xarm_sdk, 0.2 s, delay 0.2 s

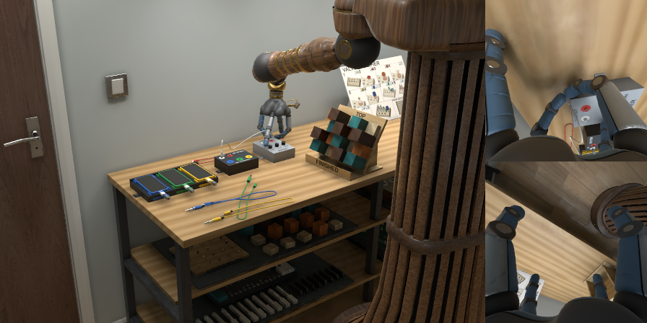R 411 -497 283, 0 0 -100, 0 100 0, 195, tips 0 -110 179, 109 0 179, 0 109 179, -109 0 179. L 812 157 32, -11 9 -99, -64 -77 0, 3, tips 0 10 163, 136 0 166, 1 -13 164, -135 0 166. Base. Camera -1331 1165 938, 85 -34 -39, -38 -93 -1
right.set_servo_cartesian([411.4, -496.9, 282.7, 180.0, -0.1, 180.0])
right.set_gripper_position(850)
right.move_thumb(0.0, -109.6, 178.9)
right.move_index(109.5, 0.0, 179.0)
right.move_middle(0.0, 109.4, 179.0)
right.move_ring(-109.4, 0.0, 179.0)
left.set_servo_cartesian([812.1, 157.0, 31.7, 180.0, 8.3, -39.7])
left.set_gripper_position(13)
left.move_thumb(0.0, 9.9, 162.9)
left.move_index(136.0, -0.3, 165.5)
left.move_middle(1.1, -12.7, 163.8)
left.move_ring(-135.3, 0.4, 165.8)
base.move(0.0, 0.0, 0.0)

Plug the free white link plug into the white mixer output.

right.set_servo_cartesian([411.3, -497.0, 282.8, 180.0, -0.1, 180.0])
right.move_index(109.4, 0.0, 179.0)
left.set_servo_cartesian([807.2, 161.3, 28.3, 180.0, 8.3, -39.6])
left.set_gripper_position(0)
left.move_thumb(0.0, 8.0, 161.1)
left.move_index(135.9, -0.3, 165.6)
left.move_middle(-0.9, -8.8, 160.8)
left.move_ring(-135.8, 0.4, 165.3)
base.move(0.0, 0.1, 0.0)
